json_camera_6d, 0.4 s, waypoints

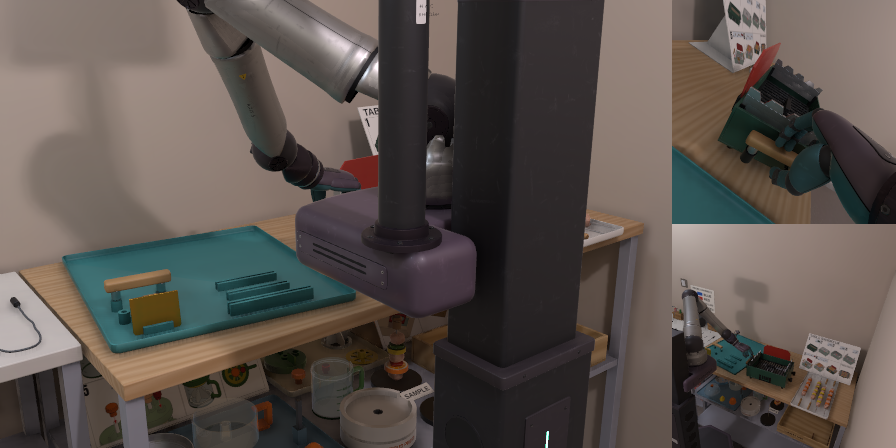R 7 -10 1411, 17 84 52, 74 -46 49, 28, tips 15 25 124, 24 68 125, 7 69 123, -10 40 65, -21 39 59. Base. Camera 520, -1 -96 -29
{"arm": {"position": [0.007, -0.010, 1.411], "rotation": [-0.646, -0.305, 0.699, 0.744, -0.456, 0.489], "gripper": 0.028, "thumb": [0.015, 0.025, 0.124], "index": [0.024, 0.068, 0.125], "middle": [0.007, 0.069, 0.123], "ring": [-0.010, 0.040, 0.065], "little": [-0.021, 0.039, 0.059]}, "base": [0.000, 0.000, 0.000]}

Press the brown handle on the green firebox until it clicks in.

{"arm": {"position": [0.005, -0.010, 1.411], "rotation": [-0.645, -0.308, 0.699, 0.747, -0.445, 0.493], "gripper": 0.028, "thumb": [0.015, 0.026, 0.124], "index": [0.023, 0.068, 0.126], "middle": [0.006, 0.067, 0.128], "ring": [-0.010, 0.041, 0.065], "little": [-0.021, 0.040, 0.058]}, "base": [0.000, 0.000, 0.000]}
